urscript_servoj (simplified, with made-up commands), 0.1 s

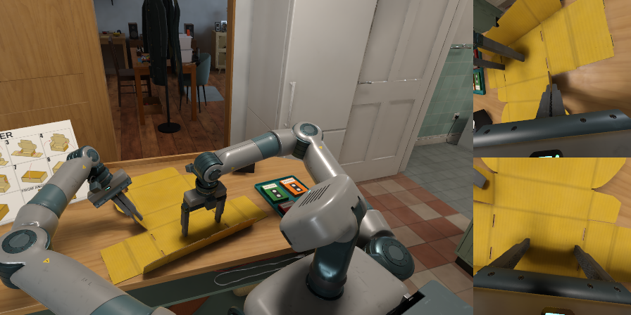R joints 110 15 -96 108 -83 83 -92, 548 17 917, 18 1 -98, 6 -100 0, 116. L joints 100 38 -93 71 -53 92 32, 659 199 938, -25 -45 -86, 0 88 -47, 2. Torso joints 544. Base. Camera -177 358 1631, 73 -47 -49, -52 -85 5
right: servoj([1.9140, 0.2702, -1.6757, 1.8763, -1.4408, 1.4540, -1.6117])
right: rq_move(25)
left: servoj([1.7500, 0.6559, -1.6175, 1.2434, -0.9172, 1.6102, 0.5644])
left: rq_move(251)
set_torso([0.544])
set_base([0.000, 0.000, 0.0000])

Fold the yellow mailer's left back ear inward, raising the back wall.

right: servoj([1.9011, 0.2707, -1.6847, 1.8791, -1.4526, 1.4439, -1.6174])
right: rq_move(24)
left: servoj([1.7721, 0.8442, -1.5875, 1.5770, -1.0414, 1.3178, 0.5256])
left: rq_move(255)
set_torso([0.541])
set_base([0.000, 0.000, -0.0006])
